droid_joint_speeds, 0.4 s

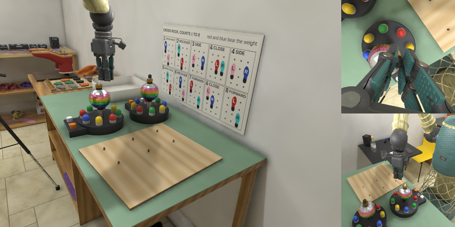R joints 149 11 32 105 -30 -56 103, 682 -34 1063, 0 0 -100, -87 -49 0, 12. Torso joints 567. Camera 214 -872 1305, 66 64 -39, 71 -70 5

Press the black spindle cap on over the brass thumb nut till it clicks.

[-0.02, -0.10, 0.06, -0.12, 0.08, -0.06, 0.01, 1.00, 0.000]
